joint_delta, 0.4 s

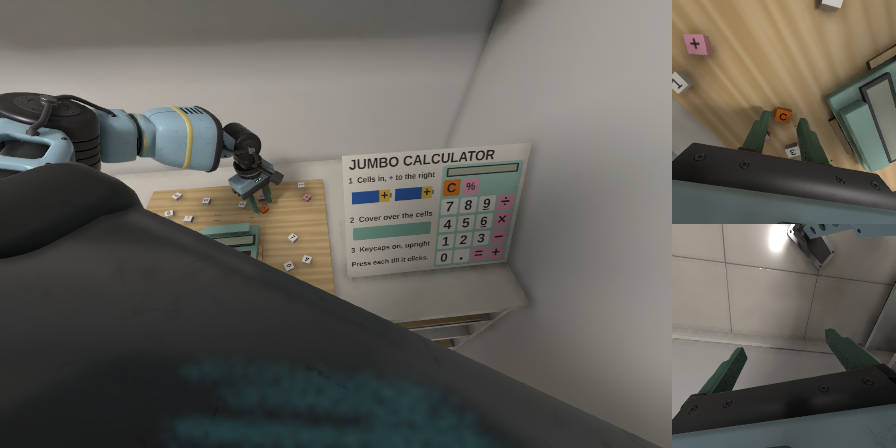R joints -3 28 -50 53 -163 23 -102, 40 -338 445, 1 0 -100, 62 79 0, 110. L joints 92 57 -112 76 -87 59 -85, 479 457 842, 1 -1 -100, -97 24 -1, 38. Torso joints 504. Base. Head 26 52. Camera 99 33 1422, 55 27 -79, 44 -90 0

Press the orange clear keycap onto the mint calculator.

L485490501483502489495500 B500500500 E499499
